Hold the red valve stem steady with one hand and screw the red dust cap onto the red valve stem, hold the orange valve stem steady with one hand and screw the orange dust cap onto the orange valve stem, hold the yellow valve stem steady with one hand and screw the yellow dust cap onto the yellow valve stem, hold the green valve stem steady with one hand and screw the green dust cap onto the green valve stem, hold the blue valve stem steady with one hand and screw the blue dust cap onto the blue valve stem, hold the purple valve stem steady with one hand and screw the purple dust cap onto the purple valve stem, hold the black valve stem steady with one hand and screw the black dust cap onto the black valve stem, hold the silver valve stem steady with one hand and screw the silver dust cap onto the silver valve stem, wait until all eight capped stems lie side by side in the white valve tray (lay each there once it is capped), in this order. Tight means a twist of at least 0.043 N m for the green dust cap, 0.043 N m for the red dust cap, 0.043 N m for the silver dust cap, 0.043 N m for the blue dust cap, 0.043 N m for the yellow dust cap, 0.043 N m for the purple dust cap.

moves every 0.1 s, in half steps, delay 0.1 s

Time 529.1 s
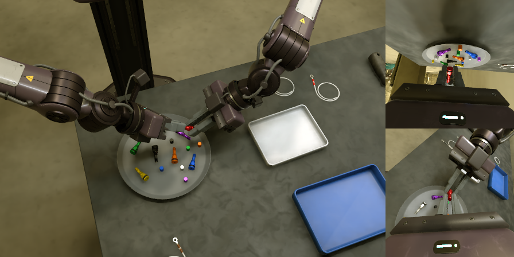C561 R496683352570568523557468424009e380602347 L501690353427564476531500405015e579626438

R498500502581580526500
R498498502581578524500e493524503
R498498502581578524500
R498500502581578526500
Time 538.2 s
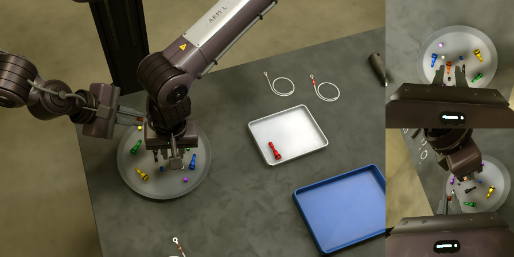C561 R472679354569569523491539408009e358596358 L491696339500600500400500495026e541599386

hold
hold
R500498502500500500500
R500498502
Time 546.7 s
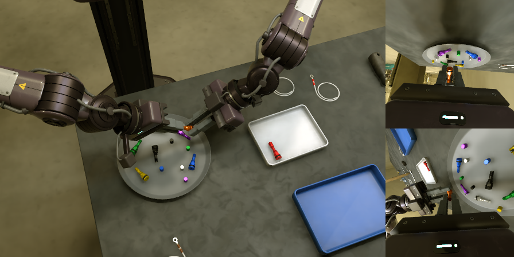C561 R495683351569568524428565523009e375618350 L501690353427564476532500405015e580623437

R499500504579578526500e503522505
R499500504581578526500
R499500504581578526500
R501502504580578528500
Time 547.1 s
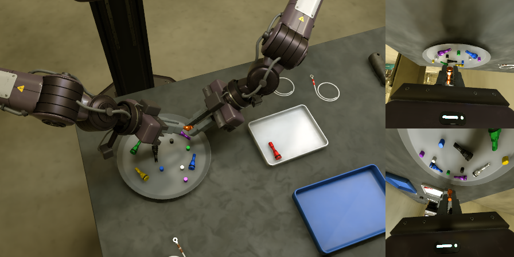C561 R495683351569568524454515588009e374624352 L501690353427564476532500405015e580622437

R501500504580578528500
R501500504579578526500e505522505
R501500506579578526500
R501498504580580528500
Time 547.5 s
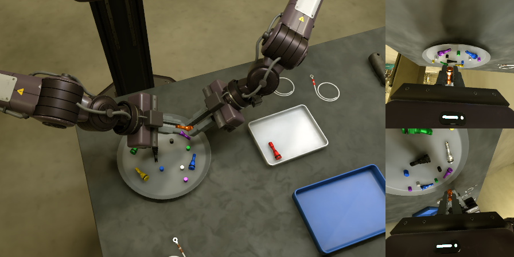C561 R495683351569568524515454588009e374629353 L501690353427564476532500405015e580623437

R501498504580580528500
R501500504581578526500
R502500502575572523500e507520505
R502500502544544516500
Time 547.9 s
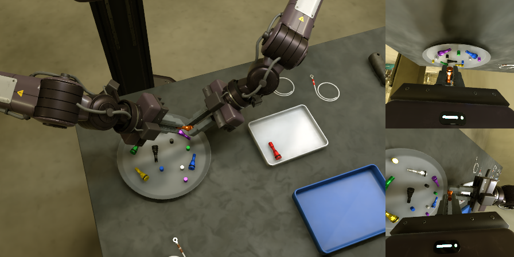C561 R495682352569568525564427523009e375634355 L501690353427564476532500405015e580623437

R502500502515516505500
hold
hold
R500500502498500500514 L496496501
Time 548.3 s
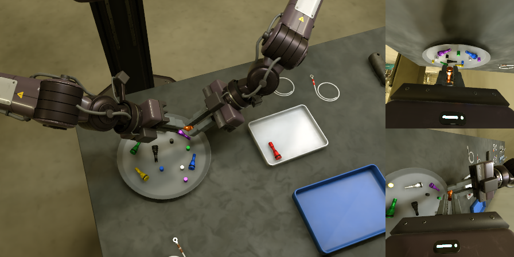C561 R495682352569568525569428503009e375634355 L501690353428564476532500405015e580623437

R500500502498500500508
hold
hold
R500498502494492499500
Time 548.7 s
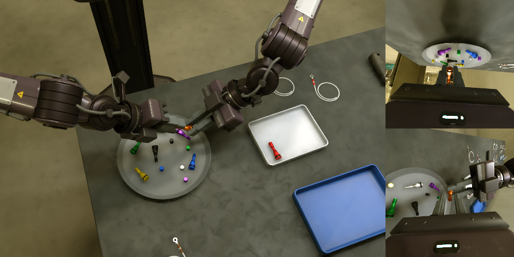C561 R495683352569568524569428504022e375635355 L500689353427564476532500405015e580623437

R500498502466464488500
R498500502435436476500
R496500501422424472500
R496498499420422472500
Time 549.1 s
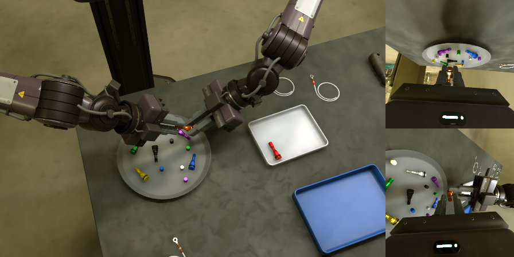C561 R495683352569568525545433558017e375632354 L500690353427564476532500405015e580623437

R498498500420422472500e500470488
R498498502420422472500
R498498500419422474500
R498498502419420474500
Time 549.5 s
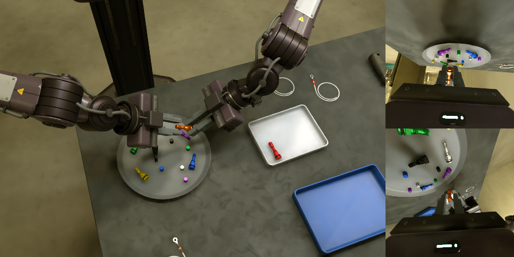C561 R495683351569568524485480597017e374626352 L500690353427564476532500405015e580623437

R500496502420420472500
R498498502420422472500
R498498502420422472500e501470492
R498498502420422472500
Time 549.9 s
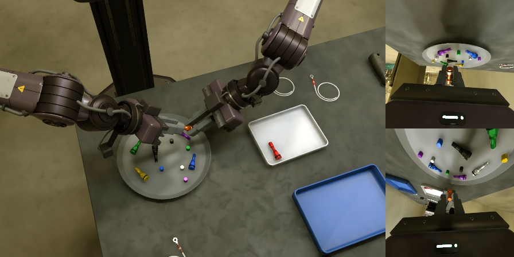C561 R495682351569568525435543563017e375620350 L500690353427564476532500405015e580623437

R498496500420422472500
R498498502420422472500
R498498502419420474500
R498498502419420474500
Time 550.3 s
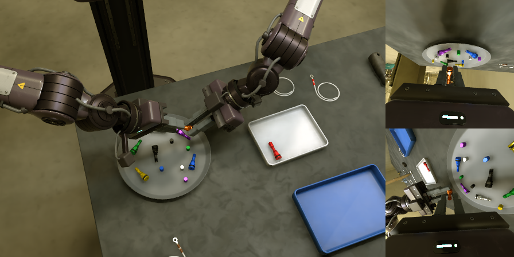C561 R495682351569568525434573482017e375615349 L500690353427564476532500405015e580623437

R500498502420422472500e507470493
R500498502420422472500
R498498502420420472500
R497498504422420472500
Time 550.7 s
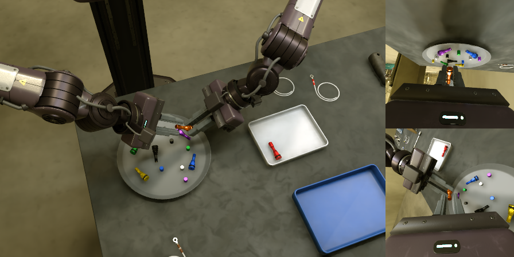C561 R495682351569568524483548414017e376608348 L500690353427564476532500405015e580623437

R498498502422422472500
R498498502420422472500e511470494
R498500502420422472500
R500500502425426475483
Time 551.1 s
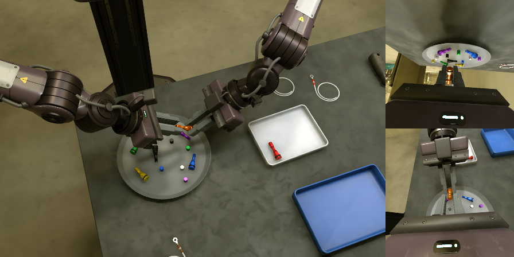C561 R495682351569568524544487411017e378602347 L500690353427564476532500405015e580622437

R500498502454454484500
hold
hold
hold
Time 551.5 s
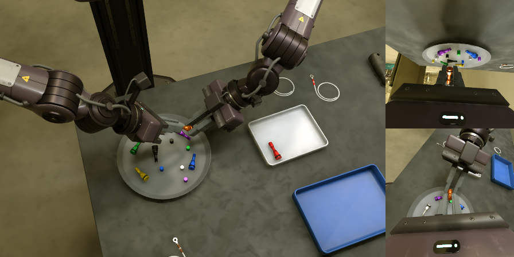C561 R495682351569568525559467426009e379600347 L500690353427564476532500405015e580622437

hold
R498500502504506503500
R498500502532534512500
R498500502565564522500
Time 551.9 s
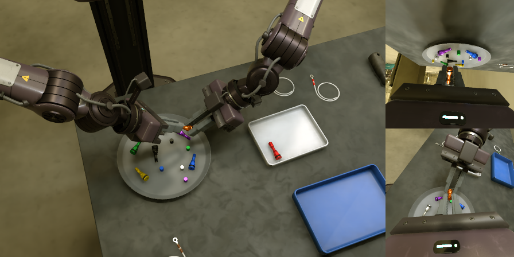C561 R495682351569568524551478417009e379602347 L500690353427564476531500405015e580622437

R498500500579576526500
R498500502578578528500e498524500
R498500502578580528500
R500498502580580528500
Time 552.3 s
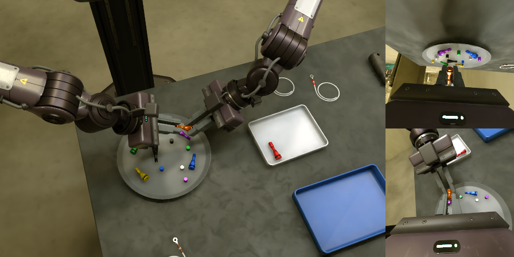C561 R495682351569568524493540409009e376608348 L500690353427564476532500405015e580623437

R498498502580578528500
R498500502581578526500
R498500502581578526500e497522504
R498498502580578528500
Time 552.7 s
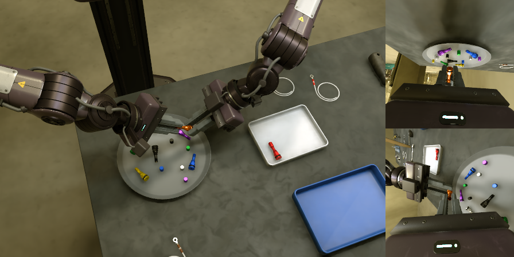C561 R495682351569568525440573469009e375614349 L500690353427564476532500405015e580623437

R499498504578578528500
R499498504578578528500
R499498504580578528500
R500498502581578526500
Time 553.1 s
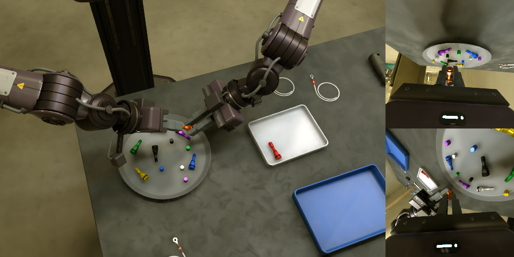C561 R495682351569568524431551551009e374620350 L500689353427564476531500405015e580623437

R500500502581578526500e501520504
R498498502580578528500
R500498502580578528500
R499498504581580526500
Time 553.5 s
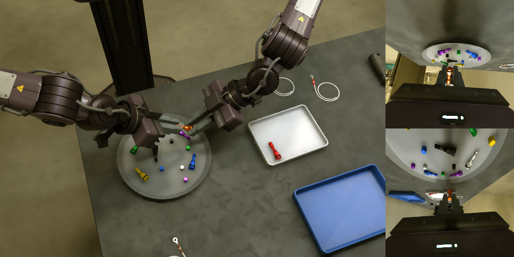C561 R495682351569569524475491596009e374625352 L501690353427564476532500405015e580623437

R500498502581580526500
R500498502581578526500
R500498502581578526500e505518505
R500498502581578526500
